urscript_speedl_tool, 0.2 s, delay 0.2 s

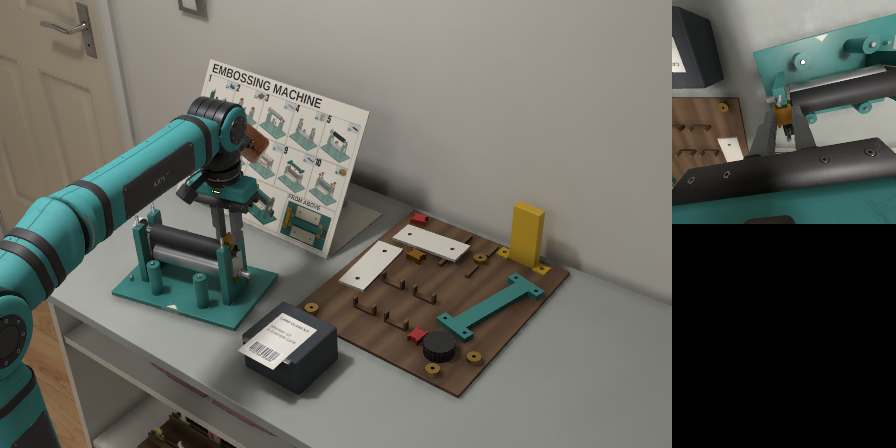R -222 967 1336, 0 100 0, -91 0 42, 21. Base. Camera 1117, -2 58 81, 100 3 0

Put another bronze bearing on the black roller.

speedl(in_tool([0.001, -0.002, 0.009, 0.00, 0.00, 0.00]), a=5)
rq_move(254)
set_base([0.000, 0.000, 0.00])
